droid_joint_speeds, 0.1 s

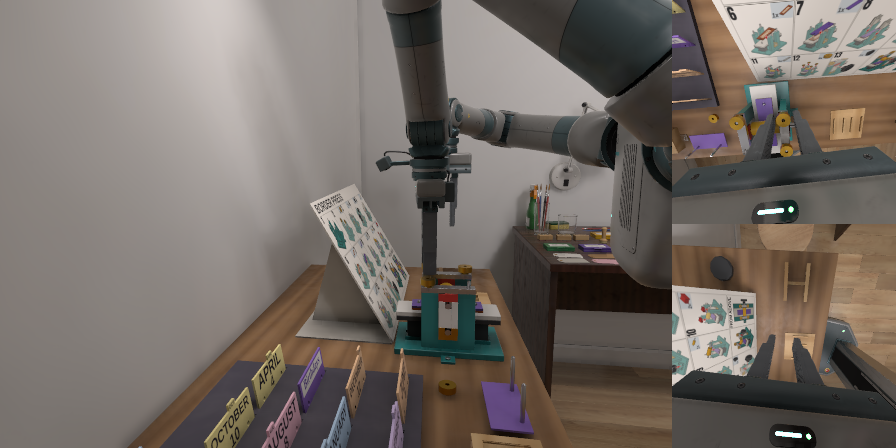R joints 100 58 -88 131 -79 94 -21, 453 -273 177, 0 1 -100, -100 -8 0, 32. L joints 134 3 -131 122 -59 41 102, 435 -3 138, 0 0 -100, 24 -97 0, 34. Torso joints 662. Camera 281 793 363, 39 -90 -17, -92 -39 -3

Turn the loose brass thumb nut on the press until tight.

[0.00, 0.00, 0.00, 0.00, 0.00, 0.00, 0.00, 0.75, 0.21, -0.21, -0.24, 0.00, 0.42, -0.29, 1.16, 0.73, 0.000]
